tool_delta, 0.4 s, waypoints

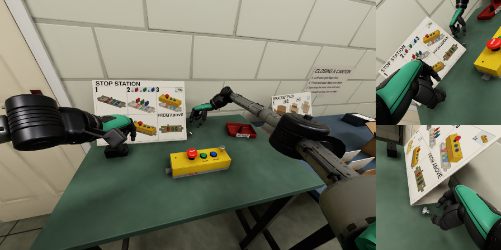R 59 353 573, -22 96 -18, -89 -12 44, 9, tips 15 29 124, 15 64 125, 6 43 74, -10 40 66, -22 39 60. L -171 267 300, 1 97 26, -21 26 -94, 16, tips 15 -25 124, 15 -69 125, 6 -44 74, -10 -40 66, -21 -39 60. Base. Camera 1296, 3 53 85, 100 -5 0

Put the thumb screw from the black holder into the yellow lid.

R503507550500500498501t500501500i500499500m500500500r500500500l500500500 L500500500500500500501t500500500i499500500m500500499r500500500l501500500 B500500500
